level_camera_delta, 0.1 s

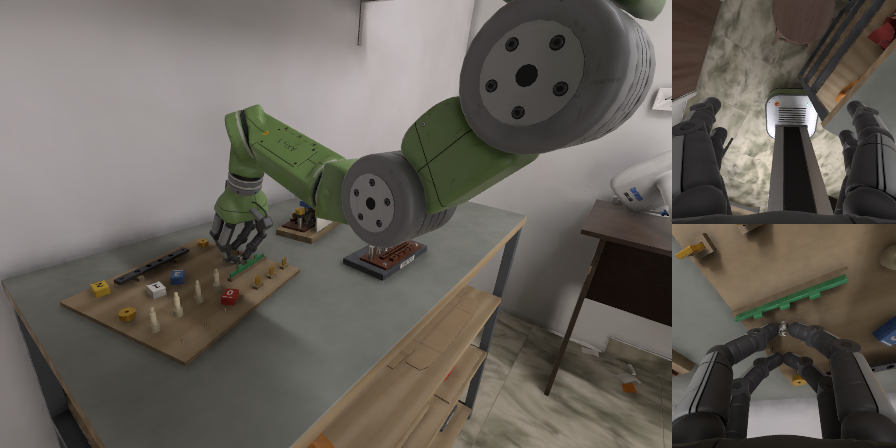R -184 327 646, -21 96 21, -72 0 -70, 9, tips 19 -12 147, 18 13 147, -18 6 147, -18 -8 147. L -255 166 66, 0 100 0, 16 0 99, 126, tips 18 74 147, 18 -74 147, -18 -74 147, -18 74 147. Base. Camera 357, 2 37 93, 100 -6 0

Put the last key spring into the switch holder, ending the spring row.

R502479502500499500491t500505498i500493497m500493497r500506497 L500500500500500500500 B500500500
